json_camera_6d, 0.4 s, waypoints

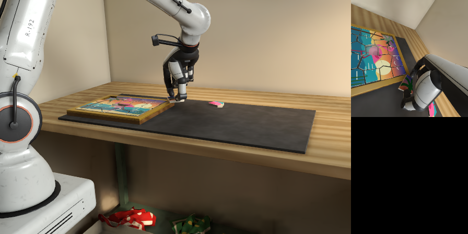R -1 -61 1113, 3 96 28, -31 -26 91, 30, tips 23 30 157, 24 98 157, 9 64 90, -14 61 80, -32 60 73. Camera 309, -3 -96 -29
{"arm": {"position": [-0.001, -0.061, 1.113], "rotation": [-0.949, 0.119, -0.292, -0.313, -0.256, 0.914], "gripper": 0.030, "thumb": [0.023, 0.030, 0.157], "index": [0.024, 0.098, 0.157], "middle": [0.009, 0.064, 0.090], "ring": [-0.014, 0.061, 0.080], "little": [-0.032, 0.060, 0.073]}}

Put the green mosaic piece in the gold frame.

{"arm": {"position": [-0.149, -0.078, 1.174], "rotation": [-0.997, 0.014, 0.072, 0.065, -0.296, 0.953], "gripper": 0.014, "thumb": [0.024, 0.040, 0.154], "index": [0.026, 0.088, 0.154], "middle": [0.009, 0.064, 0.089], "ring": [-0.015, 0.062, 0.080], "little": [-0.031, 0.060, 0.073]}}
